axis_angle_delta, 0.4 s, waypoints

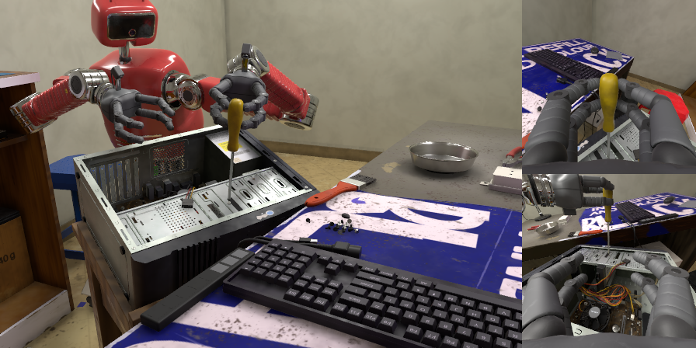R 585 411 866, 22 92 -31, 95 -27 -13, 70, tips 18 -43 146, 18 43 147, -18 43 147, -18 -43 147. L 655 651 921, 91 31 -26, 35 -93 12, 20, tips 18 17 146, 18 -18 145, -18 -16 146, -18 17 146. Camera 1417 1043 1104, -86 -39 -33, -41 91 -2

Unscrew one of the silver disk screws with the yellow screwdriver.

right position: 0.0 0.0 0.0; gripper: 7.1; thumb: 0.0 -0.1 0.1; index: 0.0 0.0 0.0; middle: 0.0 0.0 0.0; ring: 0.0 0.0 0.0
left position: 0.0 0.2 0.1; rotation: -0.17 -0.24 -0.96 23.3; gripper: 0.5; thumb: 0.0 -2.6 -1.4; index: 0.2 3.7 -2.1; middle: 0.2 3.7 -2.2; ring: 0.2 -3.7 -2.2
